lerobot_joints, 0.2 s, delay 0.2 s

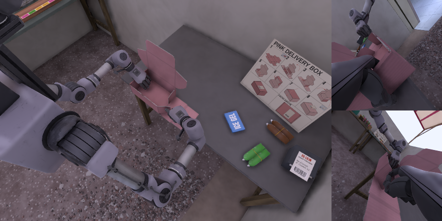R joints -6 37 84 -85 62 83, 425 -292 846, 28 23 -93, 32 89 32, 0, tips 32 78 94, 26 109 121, 5 40 64, -11 37 58, -27 36 54. L joints 29 -7 59 -148 84 70, 542 8 820, 25 -4 -97, 28 96 3, 54, tips 15 -12 124, 24 -80 125, 5 -80 125, -13 -75 122, -34 -76 110. Torso joints 483. Base. Camera 27 -536 1810, 38 28 -88, 50 -86 -6
{"right_j1.pos": -5.9, "right_j2.pos": 36.9, "right_j3.pos": 83.5, "right_j4.pos": -85.0, "right_j5.pos": 62.4, "right_j6.pos": 83.1, "right_grip.pos": 0, "right_thumb_x.pos": 32.5, "right_thumb_y.pos": 78.0, "right_thumb_z.pos": 94.3, "right_index_x.pos": 26.4, "right_index_y.pos": 109.2, "right_index_z.pos": 121.5, "right_middle_x.pos": 5.0, "right_middle_y.pos": 40.1, "right_middle_z.pos": 63.9, "right_ring_x.pos": -11.2, "right_ring_y.pos": 37.1, "right_ring_z.pos": 58.2, "right_little_x.pos": -26.8, "right_little_y.pos": 36.2, "right_little_z.pos": 54.3, "left_j1.pos": 28.8, "left_j2.pos": -6.7, "left_j3.pos": 58.7, "left_j4.pos": -148.3, "left_j5.pos": 84.4, "left_j6.pos": 69.8, "left_grip.pos": 56, "left_thumb_x.pos": 14.7, "left_thumb_y.pos": -11.8, "left_thumb_z.pos": 124.1, "left_index_x.pos": 23.5, "left_index_y.pos": -80.2, "left_index_z.pos": 124.8, "left_middle_x.pos": 5.0, "left_middle_y.pos": -80.4, "left_middle_z.pos": 125.0, "left_ring_x.pos": -13.2, "left_ring_y.pos": -74.7, "left_ring_z.pos": 121.7, "left_little_x.pos": -34.0, "left_little_y.pos": -75.6, "left_little_z.pos": 109.7, "t1.pos": 482.7, "forward.pos": 0.0, "left.pos": 0.0, "turn_left.pos": 0.0}

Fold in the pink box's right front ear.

{"right_j1.pos": 5.0, "right_j2.pos": 28.6, "right_j3.pos": 79.3, "right_j4.pos": -98.5, "right_j5.pos": 74.4, "right_j6.pos": 94.9, "right_grip.pos": 0, "right_thumb_x.pos": 32.4, "right_thumb_y.pos": 78.2, "right_thumb_z.pos": 94.1, "right_index_x.pos": 26.6, "right_index_y.pos": 110.6, "right_index_z.pos": 121.4, "right_middle_x.pos": 5.0, "right_middle_y.pos": 40.7, "right_middle_z.pos": 63.6, "right_ring_x.pos": -11.2, "right_ring_y.pos": 37.1, "right_ring_z.pos": 58.3, "right_little_x.pos": -26.6, "right_little_y.pos": 36.2, "right_little_z.pos": 54.3, "left_j1.pos": 28.1, "left_j2.pos": -7.0, "left_j3.pos": 58.5, "left_j4.pos": -150.6, "left_j5.pos": 83.2, "left_j6.pos": 69.6, "left_grip.pos": 55, "left_thumb_x.pos": 14.8, "left_thumb_y.pos": -12.4, "left_thumb_z.pos": 124.2, "left_index_x.pos": 23.5, "left_index_y.pos": -79.4, "left_index_z.pos": 125.7, "left_middle_x.pos": 5.0, "left_middle_y.pos": -80.1, "left_middle_z.pos": 125.0, "left_ring_x.pos": -13.6, "left_ring_y.pos": -75.3, "left_ring_z.pos": 121.7, "left_little_x.pos": -33.8, "left_little_y.pos": -75.8, "left_little_z.pos": 109.7, "t1.pos": 481.9, "forward.pos": 0.0, "left.pos": 0.1, "turn_left.pos": 0.0}
